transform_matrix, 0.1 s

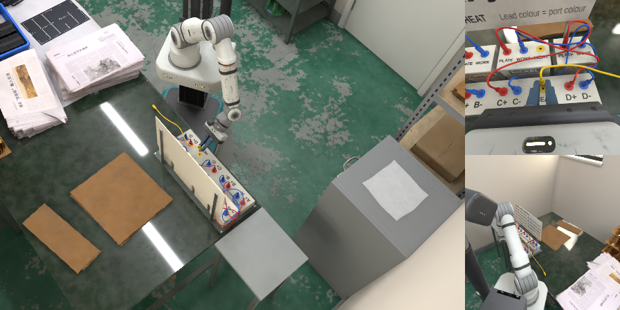R 507 226 103, 58 -42 -70, -58 -81 1, 11. Base. Camera 1522 448 1888, -50 -4 -87, -26 96 10
matrix: 0.577 -0.580 0.576 0.507 -0.403 -0.815 -0.417 0.226 0.711 0.008 -0.704 0.103; gripper: 0.011
base: 0.000 0.000 0.000

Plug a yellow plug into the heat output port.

matrix: 0.583 -0.571 0.578 0.507 -0.396 -0.821 -0.412 0.226 0.709 0.012 -0.705 0.094; gripper: 0.000
